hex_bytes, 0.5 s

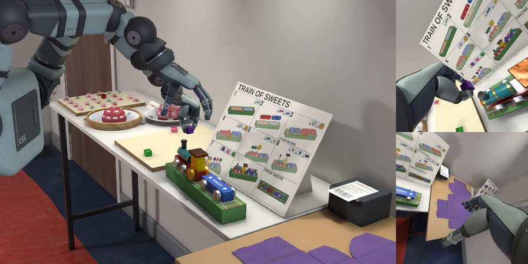R -25 357 1163, 0 100 0, 99 0 -13, 81, tips 13 -10 103, 18 89 104, 3 90 105, -11 90 102. L -23 522 1549, 0 100 1, -79 0 -62, 10, tips 13 -23 104, 13 -52 106, 5 -38 53, -8 -36 47. Base. Camera 685, 0 33 95, 100 -1 0

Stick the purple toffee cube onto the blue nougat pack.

7FC800800800800800000800800800800800800800800800800800800D80A167AD806803976FFF800800800800800800800800800800800800800800800
